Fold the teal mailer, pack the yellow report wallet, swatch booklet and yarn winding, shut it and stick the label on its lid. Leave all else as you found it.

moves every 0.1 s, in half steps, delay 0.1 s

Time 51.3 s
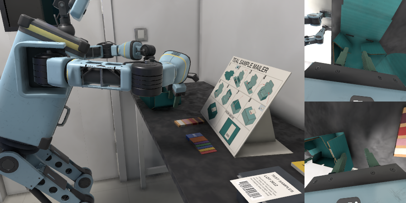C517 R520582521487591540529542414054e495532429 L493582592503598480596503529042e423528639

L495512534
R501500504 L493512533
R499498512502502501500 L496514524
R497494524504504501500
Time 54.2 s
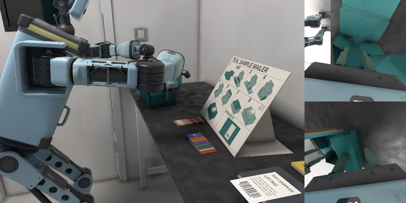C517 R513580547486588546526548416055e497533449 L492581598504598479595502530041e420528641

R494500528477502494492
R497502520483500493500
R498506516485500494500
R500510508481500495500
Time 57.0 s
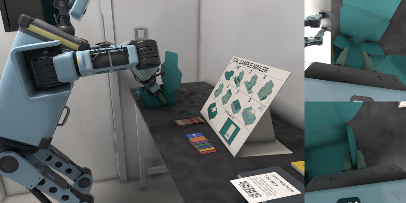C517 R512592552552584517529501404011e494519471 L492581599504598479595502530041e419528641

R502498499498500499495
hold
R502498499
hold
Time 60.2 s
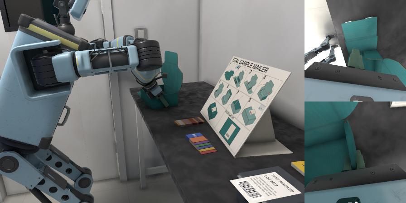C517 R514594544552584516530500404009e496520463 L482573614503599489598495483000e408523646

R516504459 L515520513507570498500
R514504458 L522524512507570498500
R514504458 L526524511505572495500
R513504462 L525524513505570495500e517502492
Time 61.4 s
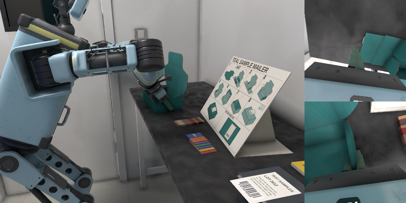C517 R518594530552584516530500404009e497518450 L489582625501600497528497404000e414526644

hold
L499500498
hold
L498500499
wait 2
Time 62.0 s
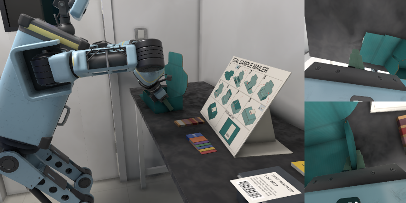C517 R518594530552584516530500404009e497518450 L489582624501600497528497404000e413526644

hold
R502504499502500501500 L504530495496498499500
R502502499504500501500 L505556489492496498500
R502502499506500500500 L503556490490498497500
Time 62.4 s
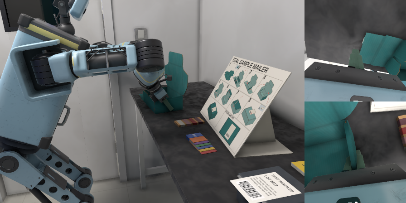C517 R518594530551584517529502404009e497518450 L489586624501600495529495404000e413527644

R502502499506500500500 L502538492490500497500
L502532494490500497500
R502502501502500499500 L503530497493500496500
L502518499
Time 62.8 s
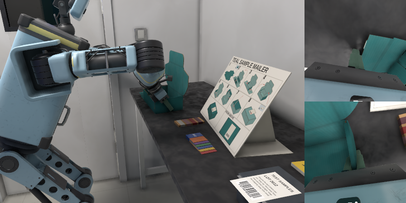C517 R518594529551584519529505404009e497519448 L489595622503599488529488405000e413532644

hold
L500500500
hold
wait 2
L502498492496500499500
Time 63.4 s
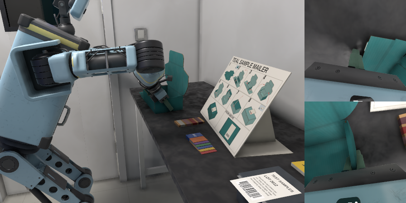C517 R518594529551584520529505404009e497519447 L489596622504599487529487405000e412533644

L504492485490500497500
R502504501498500499500 L504482485488500497500
R502504501496500499500 L506472485488500497500
R502502501495500496500 L508464479488500497500
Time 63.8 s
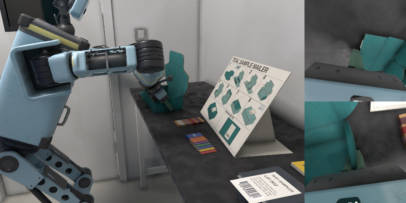C517 R518594529550584519529504404009e497519448 L490594619506598481529480406000e412533644

R501502502495500496500 L508464471490500497522
L509472467502500501500
L512482466515500506540e530478488
L511498460523502508533
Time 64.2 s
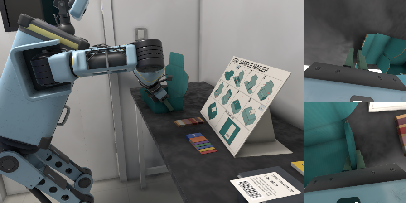C517 R518595528550585514528500404009e497518449 L492586616507598481530479407019e412531644

L509516459526502509500
L507526475518502509500
R503502505501498496500
L500500500
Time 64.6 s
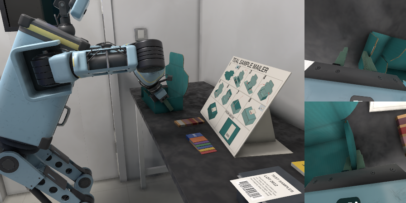C517 R518595529551585515529500404009e497518450 L493587610501600495530495405045e421528640

hold
L501506498
L503522497
L504538495500498500500
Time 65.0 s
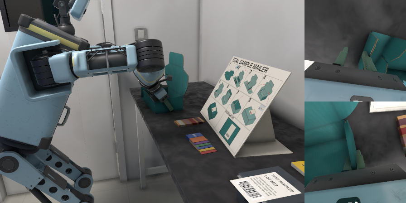C517 R518595529551585516529500404009e497518450 L493587610501600495530495405045e421528640

L501538496498498499500
L501532496494498498500
L502518492486498498500
L504500485480500497504
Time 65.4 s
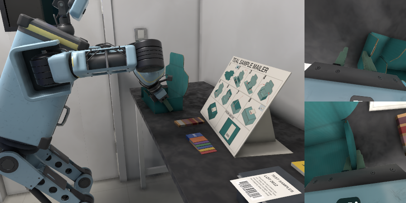C517 R518595529550585515528500404009e497518450 L494589609504599489531489406044e420530641

L507482475475500493500
L511468468470500490508
L510470470470500490500
L511476474472500490500
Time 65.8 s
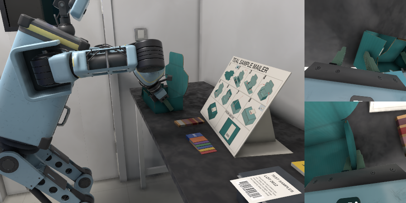C517 R518594529551584515529500404009e497518450 L495585604509595470530469410055e417531642

L509488484481500493500
L504496493492498498500
hold
hold
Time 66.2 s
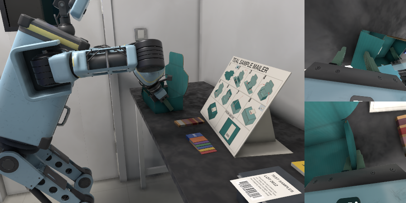C517 R518594529551584515529500404009e497518450 L496582601513591460529458414055e415533643

L505510489485502496500
L508520477470504490500
L511524474464502488500
L509518474466500488500
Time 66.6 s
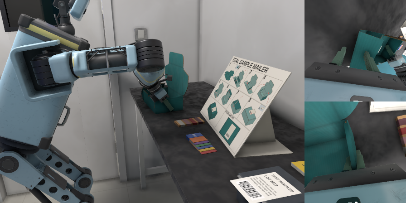C517 R518595529551585516529500404009e497518450 L497585598516583447525445420055e414536643

L509510475475500491500
L507502475488500497500
L509490475
R501502502 L508480479502500501500e513484497
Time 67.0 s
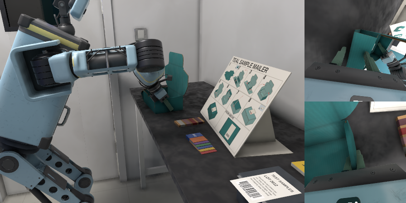C517 R518594529551584516529500404009e497518450 L499586593520574435522432430055e412542643

L505480481506500502500
L505482483508500502500
R501502502501500498500 L503490488506500502500
hold
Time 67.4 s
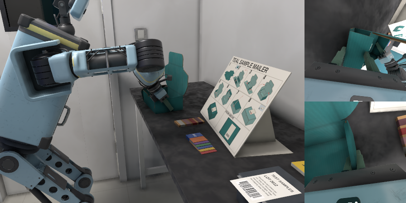C517 R518594529551584516529500404009e497518450 L500582589519576438522435427056e415539642

hold
L500502500
L501502498501500502496
L503498488513500506500
L506494477525500509500
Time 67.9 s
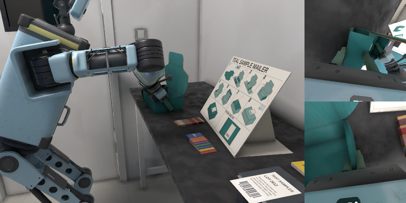C517 R518594529551584516529500404009e497518450 L500581589519577439523436427052e415538642

L510492470532500511500
L511494468534500512495
L510498470533500509500
L507500473529500508495
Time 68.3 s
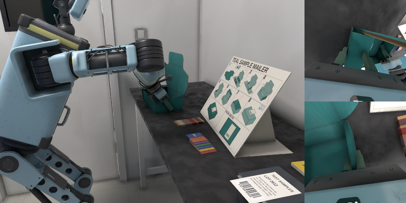C517 R518594529551584516529500404009e497518450 L502580583513589457527455415047e424532638

L506502479521500506500
L506504485517500505500
L504508495519500507500
L501514498523500508500
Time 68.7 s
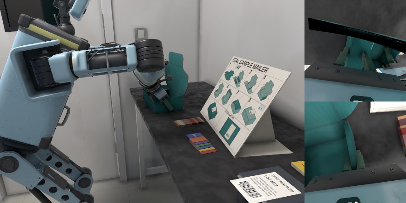C517 R518594529551584516529500404009e497518450 L503580579509596473528472408043e432528632

L499522502529500508500
L499524502529500508500
L499514502517500507500
L499506502
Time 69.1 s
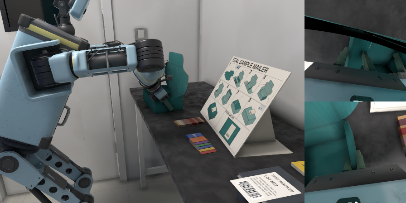C517 R518594529551584516529500404009e497518450 L503584579503600492529492405042e438526627

L499502502502500501500
hold
hold
L500508500506500493500
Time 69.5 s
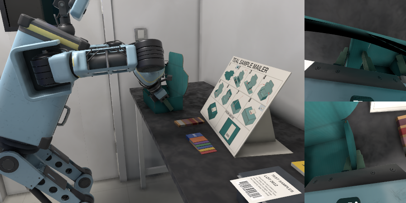C517 R518594529551584516529500404009e497518450 L503584579502600495530495405042e439526626

L501512502510500488500
L501514502511500484500e494492507
L501514502511498482497
L499518504513498477500
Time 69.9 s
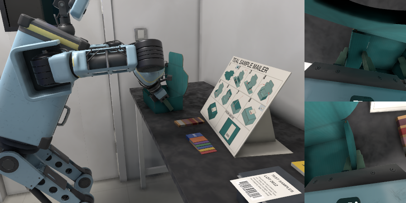C517 R518594529551584516529500404009e497518450 L503586579509600501529498404042e438525627

L498522506513500468497
L499522504512500464500
L499520504512500464500
L499516502512500464500
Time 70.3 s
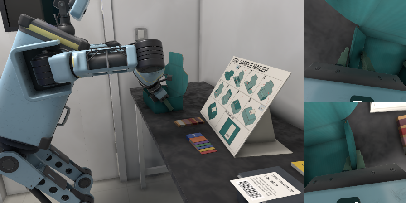C517 R518594530551584516530500404009e497518450 L503590580531595510530500405037e434526630

L499514504511500468481
L497508510508500479500
L497504510502500494474
L497502510
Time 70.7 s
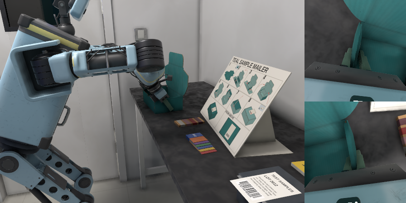C517 R518595529551585516530500404009e497518450 L503592581552584516530500404021e431529633

hold
hold
L500500500
hold
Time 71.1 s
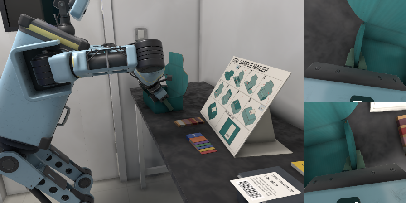C517 R518595529551585516530500404009e497518450 L503592582552584517530501404008e430529634

hold
hold
L500500500498500499508
L500502500
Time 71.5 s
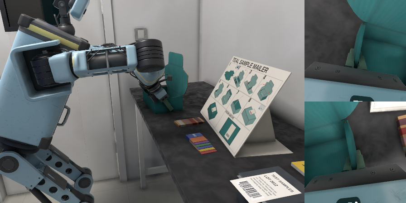C517 R518595529551585516530500404009e497518450 L502592582552584517530501404008e430529634

L500514500
L500526500499500502508
L500534500
L500534500
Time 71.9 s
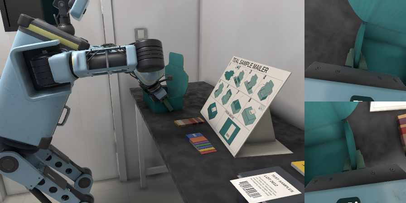C517 R518595529550585515529500404009e497518450 L503593582553583517529500404009e430530634

L500536500
L500540500
L501542502
L501540502501500496508
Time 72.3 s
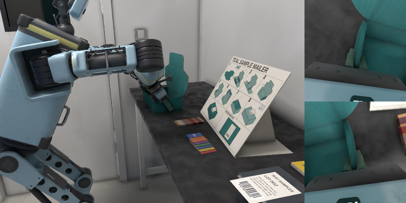C517 R518595529550585515529500404009e497518450 L502594582551585516530501405010e430531634

L501540502
hold
hold
hold
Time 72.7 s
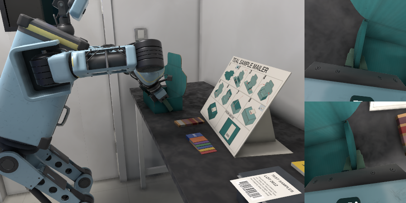C517 R518595529550585515529500404009e497518450 L502595582550585516530501405010e430531634

hold
hold
R505496504502498494521 L501516502502500494520
R505494504 L499498502
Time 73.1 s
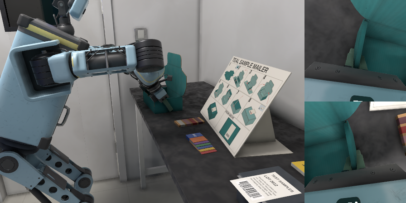C517 R518595529550585515529500404011e497518450 L502595582549586515530500404024e430531634

R504496501502500494500 L501492502
R501496498501500498500 L499490502502500494500
R487472494497500510500 L488470499498500506500
R475446493495500519500 L477444494495500519500
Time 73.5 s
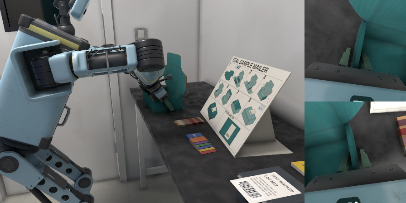C517 R518593529550585515529500404030e497518450 L501593582550585516530500404030e429530634

R467434491491500526500 L470432490493500527500
R468434487490500530540 L467432491490500530540
R475436479490502535540 L468436502489500532540e496454501
R480444467490500535540 L467444514490500535540
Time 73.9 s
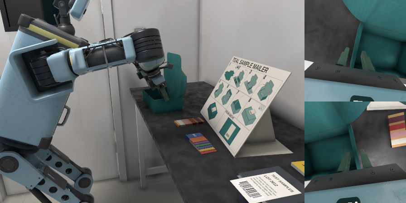C517 R511579527533594510529500404038e496510447 L495579581532594510530500405044e429522635

R487454457490500530540 L465452528491500531540
R493466450491500526540 L465464536491500525540
R498478464495500517536 L477478531493500517530
R499490481498500508500 L489490516497500510500
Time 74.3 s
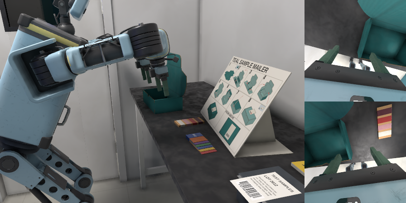C517 R509569518512599504529500404096e495505440 L488569587512599504530500405101e425516637

L496496505
hold
R500502500
L500502500
hold
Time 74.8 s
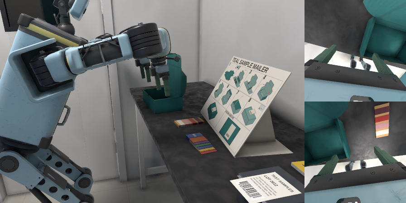C517 R509569516510599503529500404110e495505438 L487568588510599503530500405110e424516638

hold
R493498450499522502500e491492456 L517456521497482503500
R486496401501542504500e481490412 L531410544495462509500
R484494377503550505500e471494388 L538388550495456511500
R484496379503550505500e464500390 L540398550495458509500
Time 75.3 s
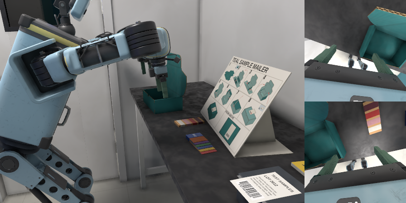C517 R507568503509600502510501400110e491504423 L492556594505600502546500411110e426509635

R483496383501550504500 L544432560496464507500
R482496385501550504500 L551470570496474505500
R483496383501550504500 L559514579
R483496381501550504500 L559542579502496501500
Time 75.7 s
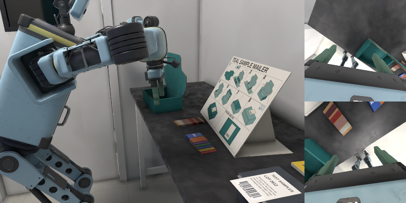C517 R504567481507600500477502403110e484506405 L500544606500600500565500424110e430506632

R483496383501550504500e424520406 L538538552
R483496383501550504500
R483494383501550504500
R483496381501550504500
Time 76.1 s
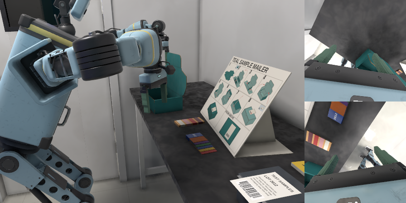C517 R500566452504600500439502421110e463514380 L508550617499600500566501425110e434509629

R483496381501550504500 L502502501
R484496392501546504500
R490496433501528504500
R496498476499510502500
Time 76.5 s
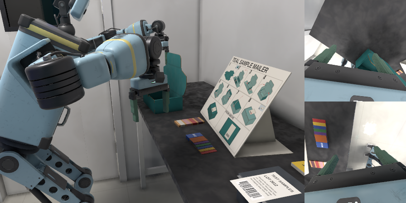C517 R496565430501600500417501444110e448521371 L508550617500600500566501425110e434509629

hold
hold
hold
hold
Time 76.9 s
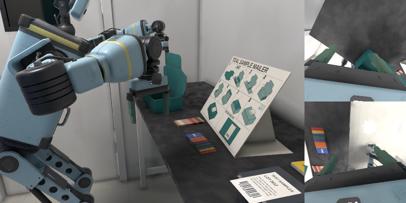C517 R496565427500600500415500448110e446523370 L508550617500600500566501425110e434509629

hold
R500498500
hold
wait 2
B502499500
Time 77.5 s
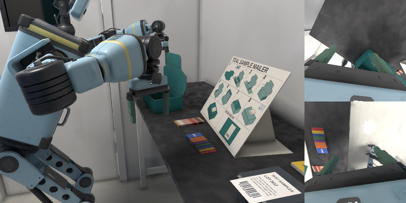C517 R496565427500600500415500448110e446522370 L508550617500600500566501425110e434509629

B507495499
R502502499 B513489497
B520482496
B526477495
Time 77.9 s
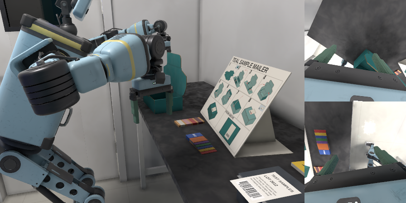C517 R500564425500600500414500448110e448522368 L513550614500600500566500425110e437509627

B532473494
B536469493
B539466492
B540464492
